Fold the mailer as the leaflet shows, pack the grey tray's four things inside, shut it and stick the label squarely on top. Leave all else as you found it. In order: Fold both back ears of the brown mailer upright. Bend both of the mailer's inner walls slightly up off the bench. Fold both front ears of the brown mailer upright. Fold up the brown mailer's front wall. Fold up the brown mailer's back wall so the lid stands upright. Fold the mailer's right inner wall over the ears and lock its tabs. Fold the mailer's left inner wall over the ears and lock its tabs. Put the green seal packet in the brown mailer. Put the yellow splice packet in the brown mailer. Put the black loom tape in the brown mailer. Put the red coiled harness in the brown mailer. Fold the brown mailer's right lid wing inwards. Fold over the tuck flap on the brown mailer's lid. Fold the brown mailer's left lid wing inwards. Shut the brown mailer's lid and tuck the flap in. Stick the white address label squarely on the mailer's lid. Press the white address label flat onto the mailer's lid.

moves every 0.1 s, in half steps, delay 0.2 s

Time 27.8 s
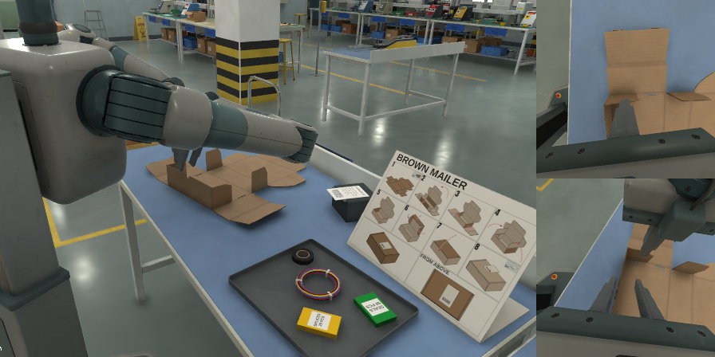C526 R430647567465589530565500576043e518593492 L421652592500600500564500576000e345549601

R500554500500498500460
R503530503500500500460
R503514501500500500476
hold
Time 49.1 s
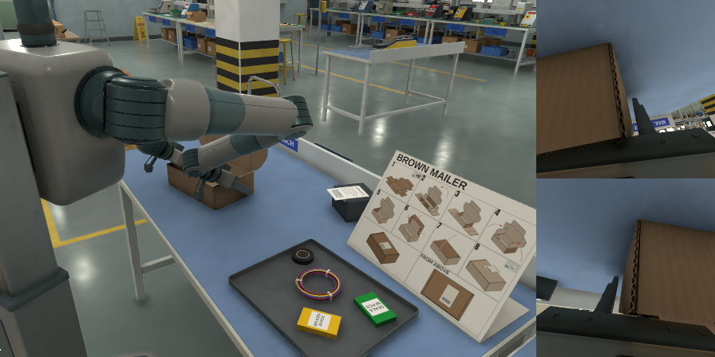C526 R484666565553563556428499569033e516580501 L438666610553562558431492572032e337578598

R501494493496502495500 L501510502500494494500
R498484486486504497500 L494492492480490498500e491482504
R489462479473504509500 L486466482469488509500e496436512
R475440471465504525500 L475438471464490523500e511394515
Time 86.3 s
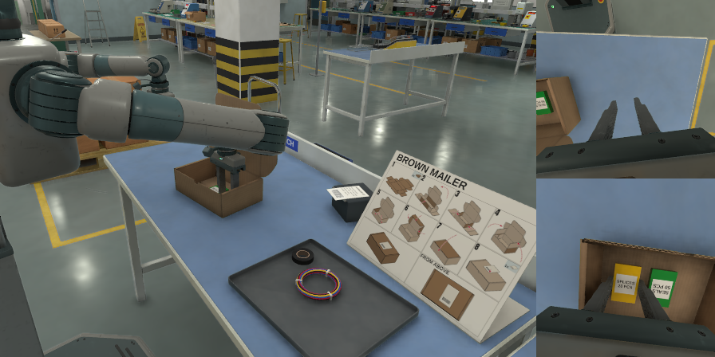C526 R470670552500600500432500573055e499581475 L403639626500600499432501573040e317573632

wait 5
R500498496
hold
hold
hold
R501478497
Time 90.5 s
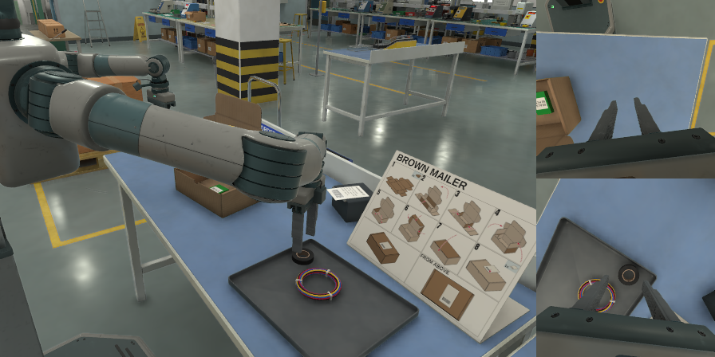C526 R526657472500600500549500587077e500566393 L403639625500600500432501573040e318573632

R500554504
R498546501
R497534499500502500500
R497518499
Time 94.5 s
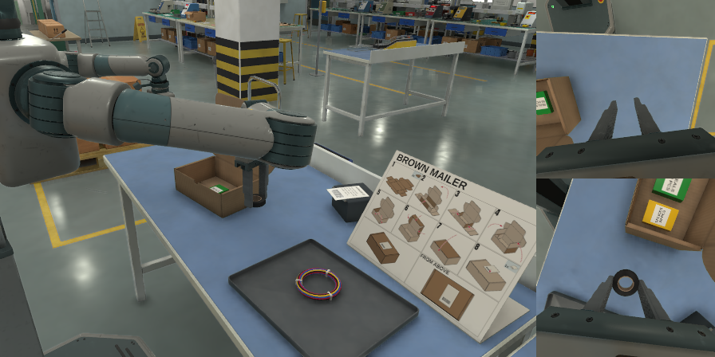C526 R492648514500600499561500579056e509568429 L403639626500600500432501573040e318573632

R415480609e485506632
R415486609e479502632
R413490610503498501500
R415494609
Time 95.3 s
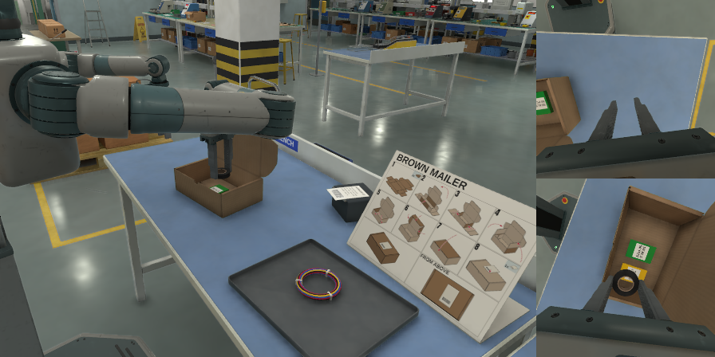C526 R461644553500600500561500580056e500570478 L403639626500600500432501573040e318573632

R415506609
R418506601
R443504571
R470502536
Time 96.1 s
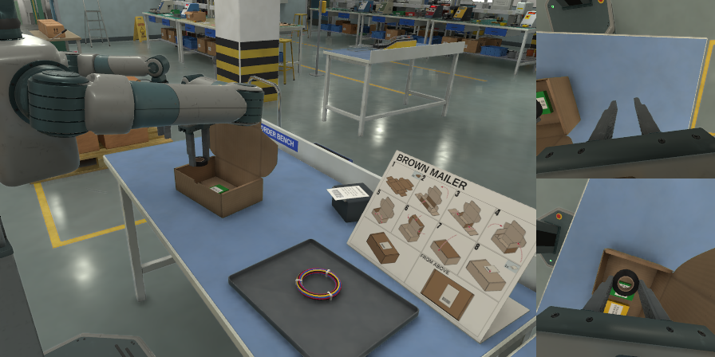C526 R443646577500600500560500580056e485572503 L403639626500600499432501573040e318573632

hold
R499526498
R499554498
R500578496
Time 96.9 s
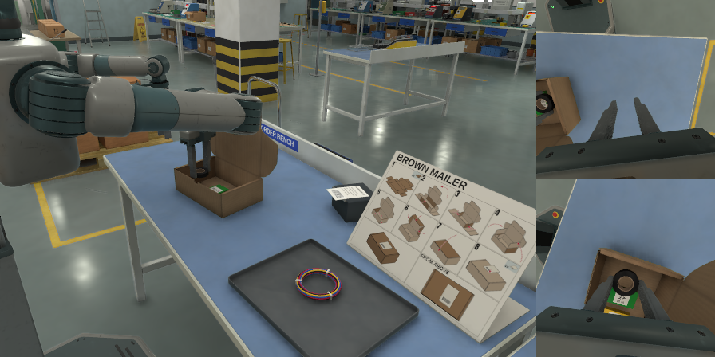C526 R443660577500600500560500580056e483580502 L403639626500600499432501573040e318573632

R499546498500500500500
R499524498
R499510498500500500512
hold
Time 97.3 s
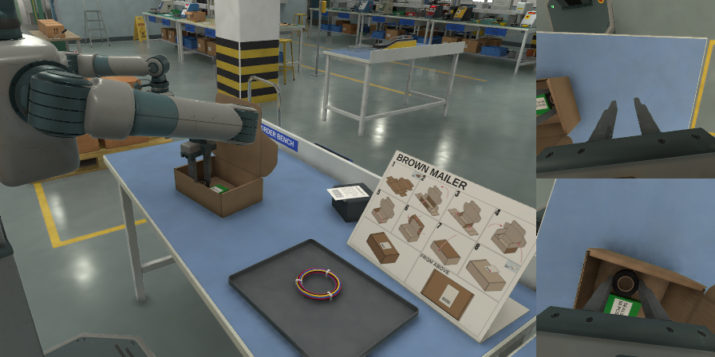C526 R443669577500600500560500580056e481585502 L403639626500600499432501573040e318573632

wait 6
R500496496
R502496495
hold
hold
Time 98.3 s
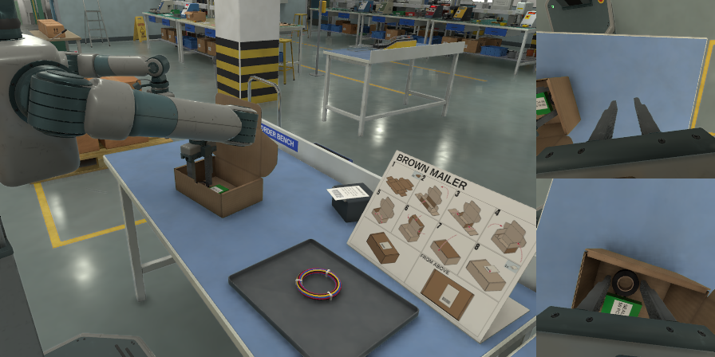C526 R443670577500600500560500580068e481586502 L403639626500600499432501573040e318573632

hold
R499480498
R499456498
R499418498
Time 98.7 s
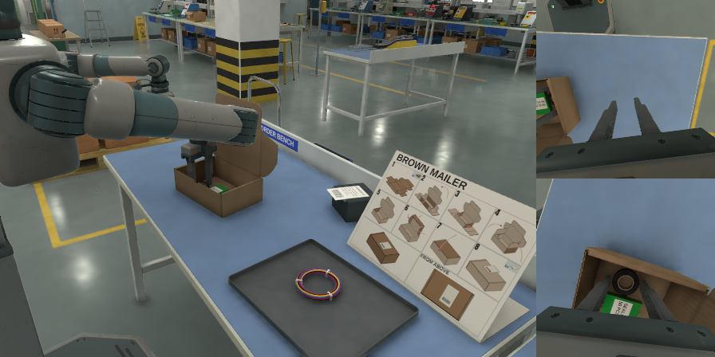C526 R444670577500600500560500580068e481586502 L403639626500600499432501573040e318573632

R500390496
R504378490
R512386476500502500500
R527420445
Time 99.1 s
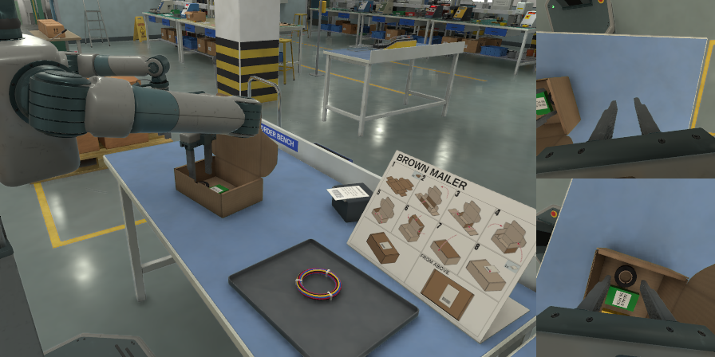C526 R444654577500600500560500580068e484577502 L403639626500600499432501573040e318573632

R543454415498502501493
R559482391
R563494381498502501493
R566498377
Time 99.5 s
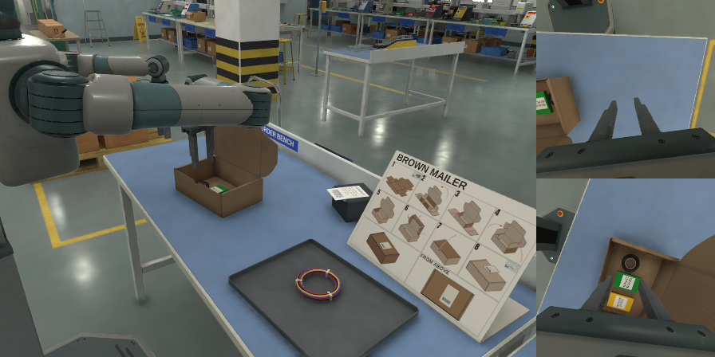C526 R450644566500600500561500579061e492571492 L403639626500600499432501573040e318573632

R565500376500500500493
R566500377
R566502377498500501497
R566504377498500501500
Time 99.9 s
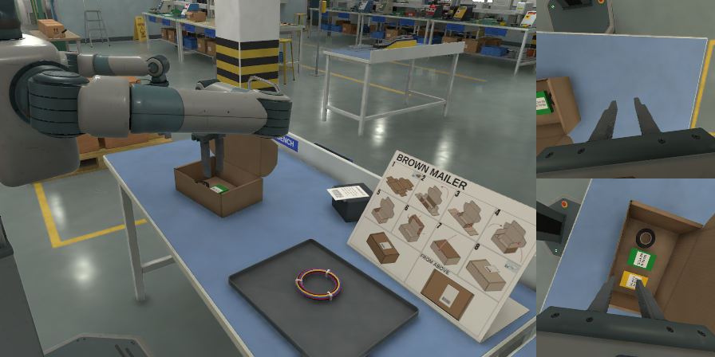C526 R460644548500600501561499579046e500570477 L403639626500600499432501573040e318573632

R566506377e527492367
R569506378e520490366
R569508378e513488365
R569510378e505490366
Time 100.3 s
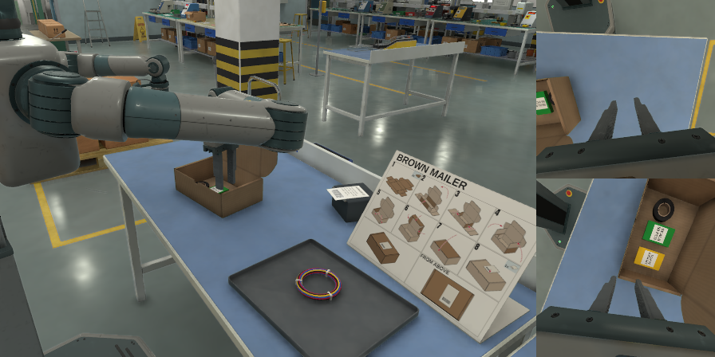C526 R471645528500600500561500579043e507570454 L403639626500600499432501573040e317573632

R568512381
R568512381
R568514381
R568514381
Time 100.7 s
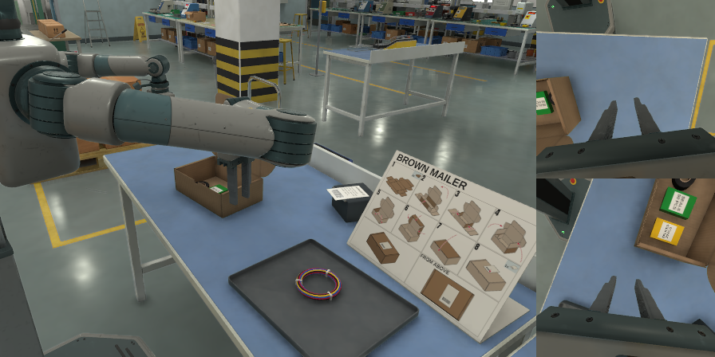C526 R483646508500600500561500579043e509568430 L403639626500600499432501573040e317573632

R569514380
R569514378
R568514381e461482386
R568512381500498500500e457480392
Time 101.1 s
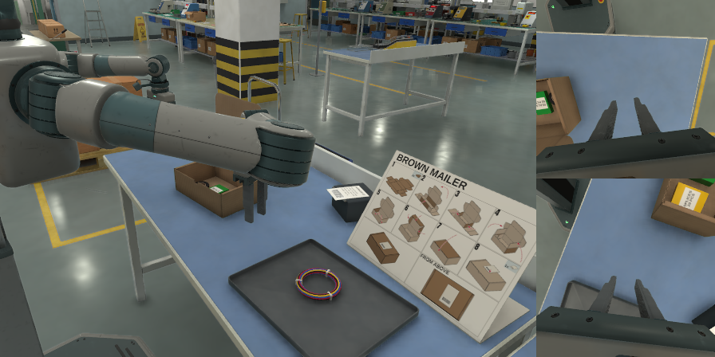C526 R496649486500600500561500579043e503566402 L403639626500600500432501573040e318573632

R568512381e456482404
R568510381e454484409
R567510379e452486416
R565510380e453484424
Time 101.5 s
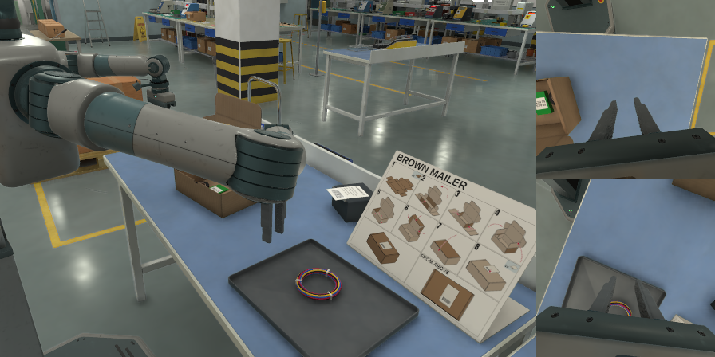C526 R508652466499600500560500580043e496563384 L403639625500600500432501573040e318573632

R565508380
R567508379499500498500
R564508387
R544504419
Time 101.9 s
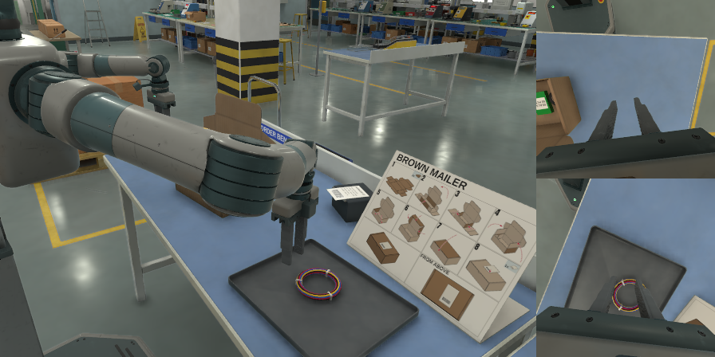C526 R518653449499600500560500580043e490561374 L403639625500600500432501573040e318573632

R524500458
R505498487
hold
hold
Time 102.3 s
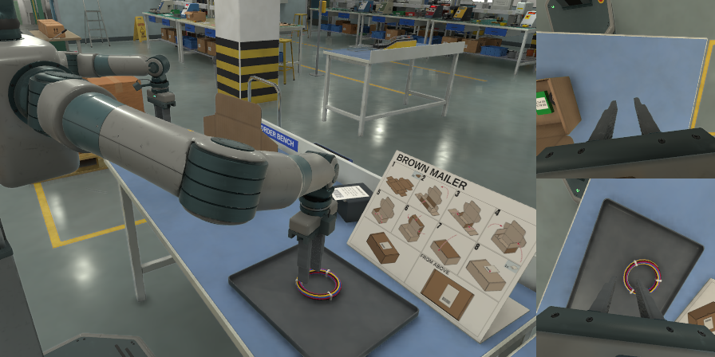C526 R526654436500600501560500580043e484559367 L403639625500600500432500573040e318573632

hold
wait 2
R496498502
hold
hold
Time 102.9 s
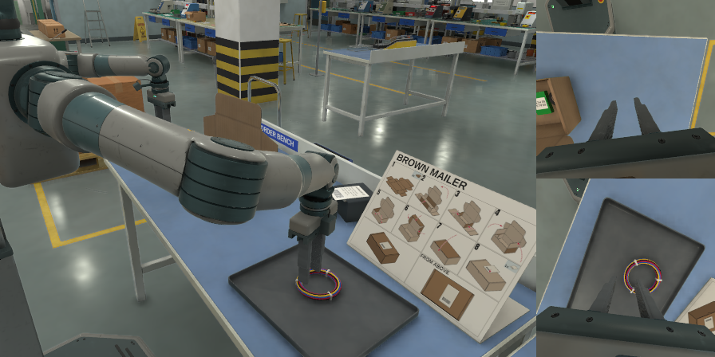C526 R526654436500600500560500580043e484559366 L403639625500600500432500573040e318573632

R496498502
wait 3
R498534501
R500568500
R500584500
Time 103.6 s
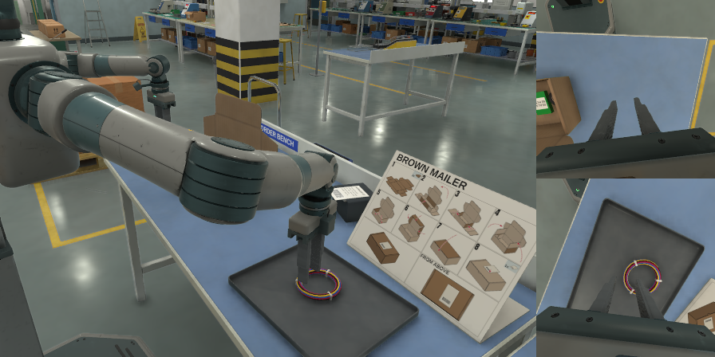C526 R525655436500600500560500580043e484560367 L403639625500600500432500573040e318573632

R500572500
R498546501
R497526499
R498512501
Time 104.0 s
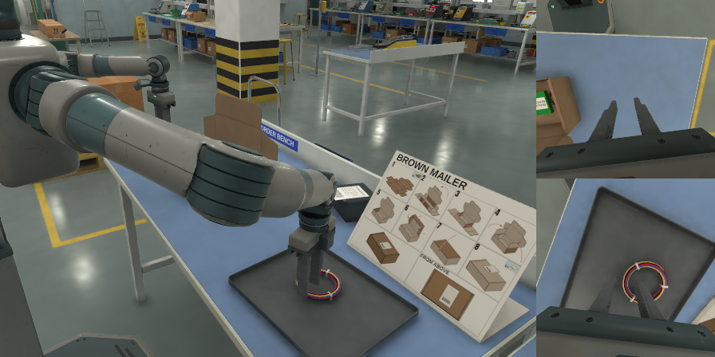C526 R526667436499600500560500580043e487563370 L403639625500600500432500573040e318573632

hold
R498500501
hold
R497496499500500500460
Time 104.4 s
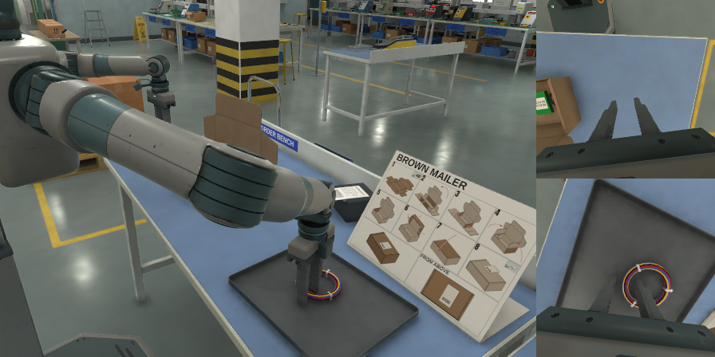C526 R526670436500600500560500580043e487564371 L403639625500600500432501573040e318573632

R497496499500500500460
R497496499500500500470
hold
hold
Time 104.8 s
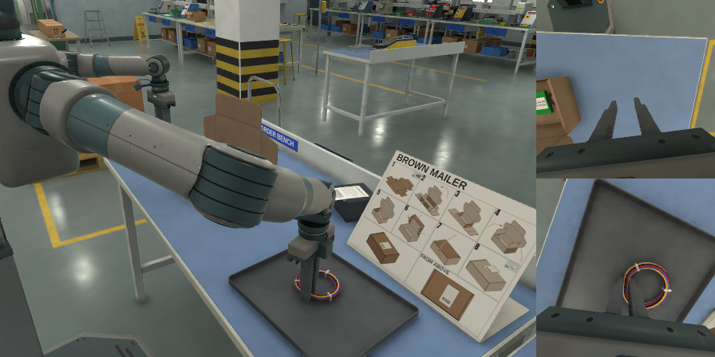C526 R526670436500600500560500580011e487564371 L403639625500600500432500573040e318573632

hold
R498484501
R499468503
R492442512500498500500
R482424529500492500500
R464428560500484500500
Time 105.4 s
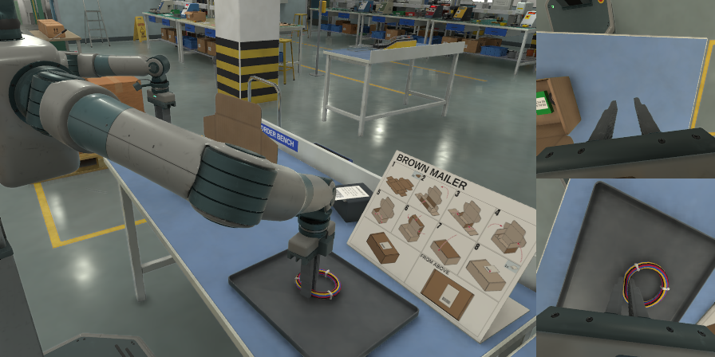C526 R526667436500600500560500580011e487563370 L403639625500600500432500573040e318573632

R450444588500478500500e529500538
R439460608500474500500e541504557
R437466615500474500500e547504567
R436468617500474500500
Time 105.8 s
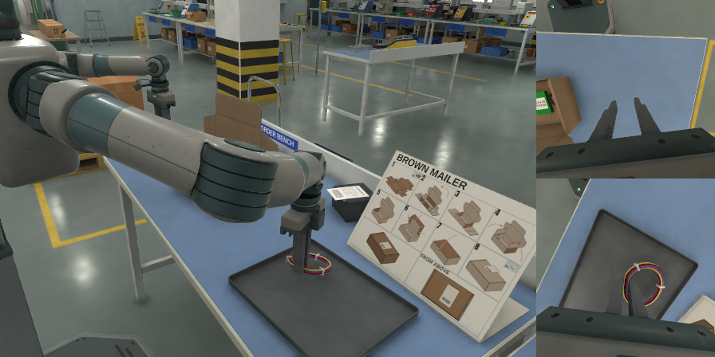C526 R520657447500600500553500585011e488562371 L403639625500600500432500573040e318573632

R433468614500474500500
R433466614500472500500
R433466614501472502500
R433468614501472502500
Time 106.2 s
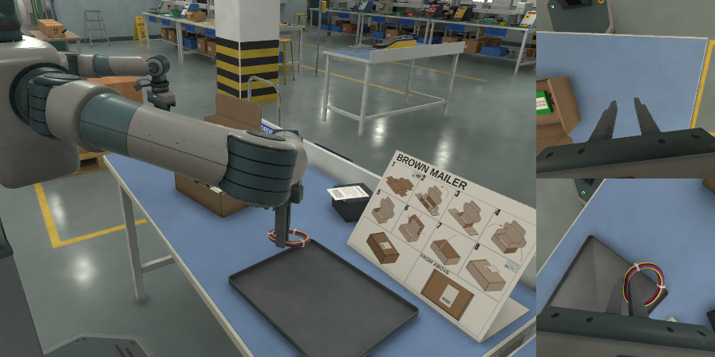C526 R509651466500600499539500592011e495563383 L403639626500600500432500573040e318574632

R433468614501472502500
R433470614502470499500
R435472616502470499500
R435474616502470499500e528502631
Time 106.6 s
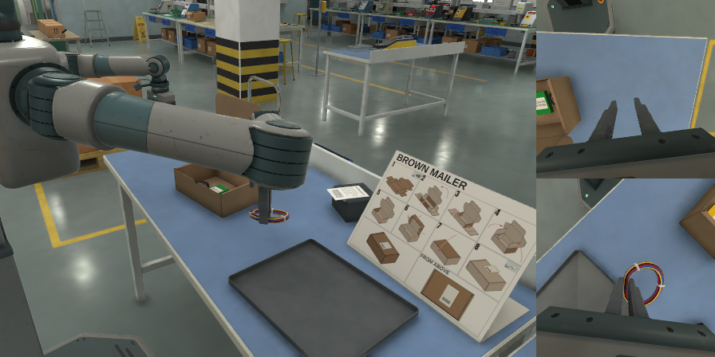C526 R498646485500600499524501597011e503564400 L403639626500600500432500573040e318574632

R436478617500472500500e524500635
R436482617501472502500e516498638
R437486619501474502500e509500641
R439488619502474499500
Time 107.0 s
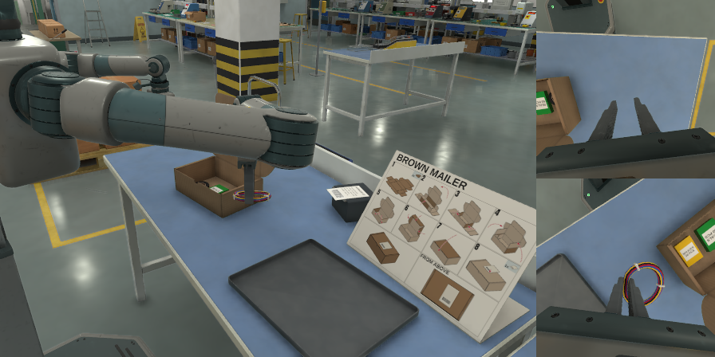C526 R486642508500600499505501600011e509564427 L403639626500600500432500573040e318573632

R439490620502474499500
R439494620502472499500
R439498620503470501500
R441502620503468501500
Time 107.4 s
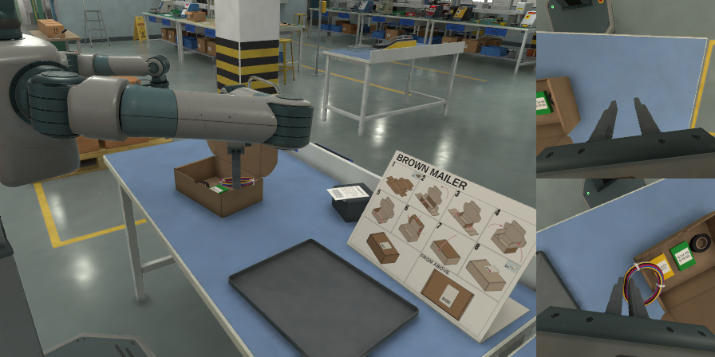C526 R477641526500600499491501600011e509565444 L403639626500600500432501573040e318573632

R443504613502468499500
R459502580502476499500
hold
R493498509
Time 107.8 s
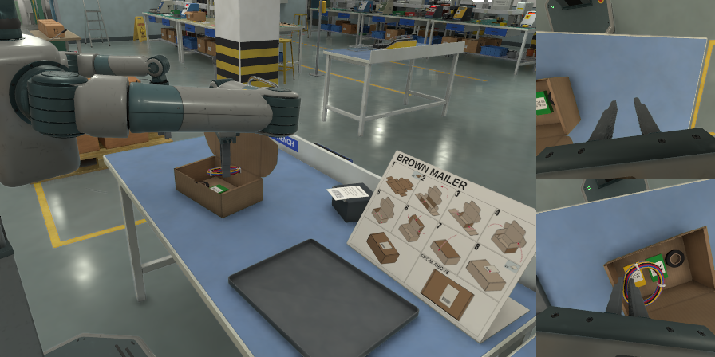C526 R468642546500600499473501596011e504566467 L403639626500600500432501573040e318573632

hold
hold
hold
hold
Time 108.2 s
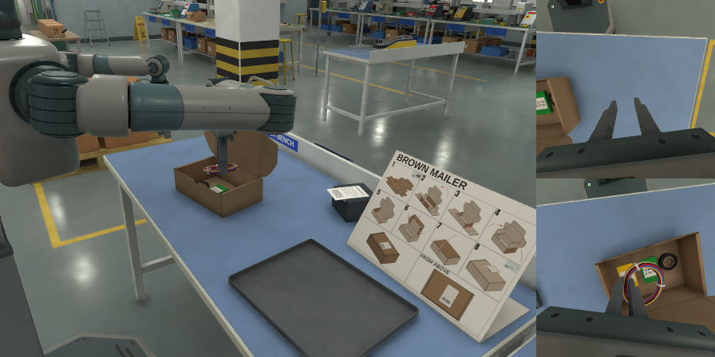C526 R466642549500600500470500595011e503566472 L403639626500600500432501573040e318573632

hold
R501498497
hold
hold
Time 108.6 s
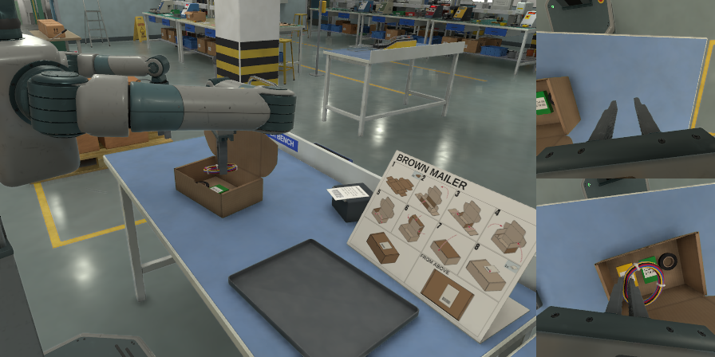C526 R466642549500600500470500595011e503566472 L403639626500600499432501573040e317573632

R500528496
R500556496
R498580496
R499584498502498499500
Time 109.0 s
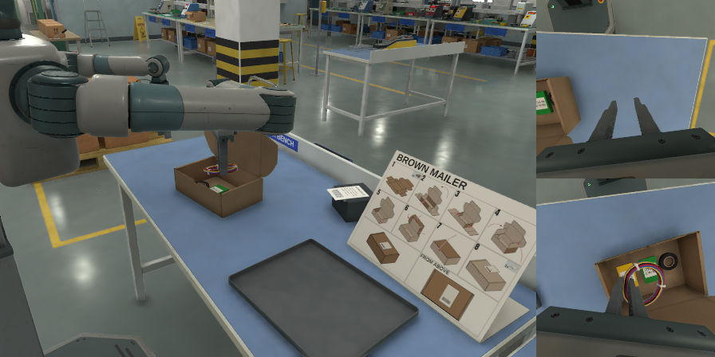C526 R466646549500600500470500595011e502569472 L403639626500600499432501573040e317573632

R499586498e489548505
R499582498e489542505
R498568496
R499546498
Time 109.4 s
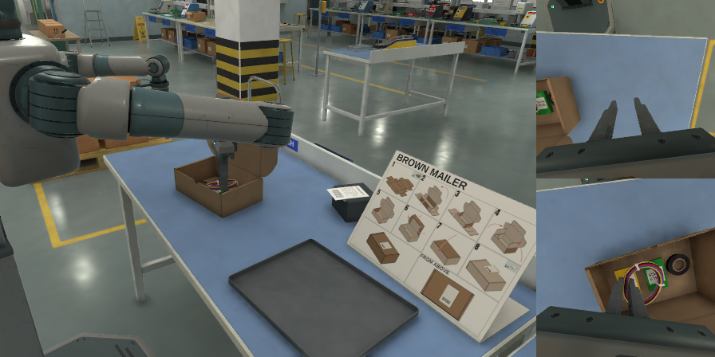C526 R466658549500600500469500595011e501575472 L403639626500600499432501573040e317573632

R499524498
R501508497500500500512
hold
hold
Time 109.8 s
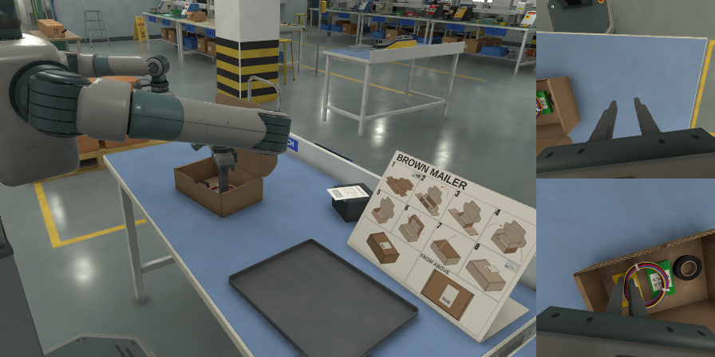C526 R466666549500600500469500595013e500580473 L403639626500600499432501573040e318573632

hold
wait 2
R499480498 L525482492499522487510
R499456498 L551466487499542477500
R499420498 L567454485499558466500
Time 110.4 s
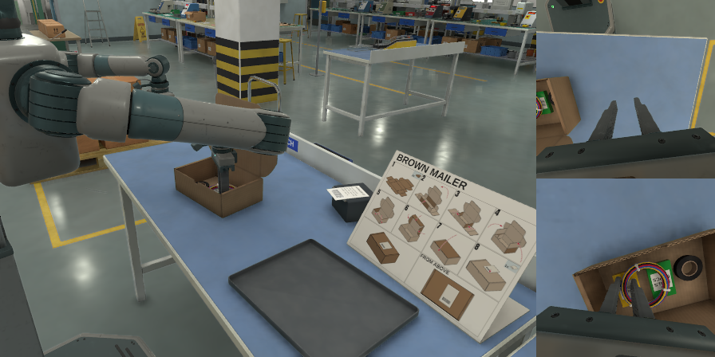C526 R466666549500600500469500595023e500580473 L403639626501600499432501574040e318573632

R500394496500502500500 L569450484498562464500
R508382488500508500500 L566450486498564464500
R516382480500518500500 L561450485498564464500
R534392462500536500500 L561450485499564461500
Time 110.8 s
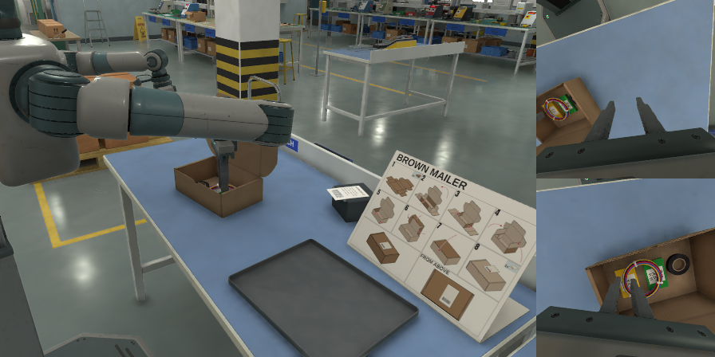C526 R466651548500600500470500595023e502571472 L415631624520598494465513593050e317572632

R550400449500552500477 L563448485499562461500
R561404444500562500500 L566446481498562460500
R568402450498564501500 L567444479498562460500
R572400466498564501500 L567444479498562460500
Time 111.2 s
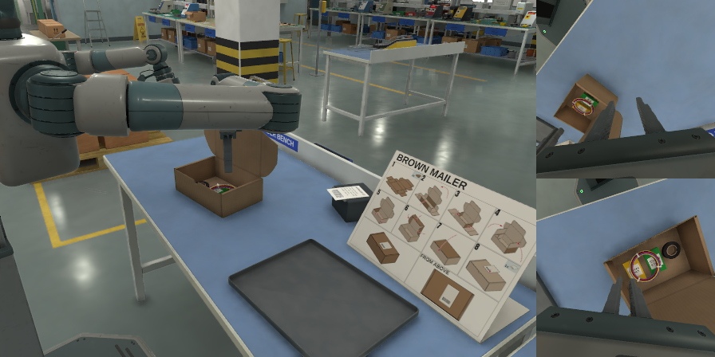C526 R472635543500600500491500600001e505564466 L424624622535593485499517599050e316573632

R577400483498562501500 L567444479498562460500
R584406504500558500500e502446488 L566446477498562460500e547514498
R590416523500556500500 L565446475498562460500
R597430540500558500500 L562450472499562461500
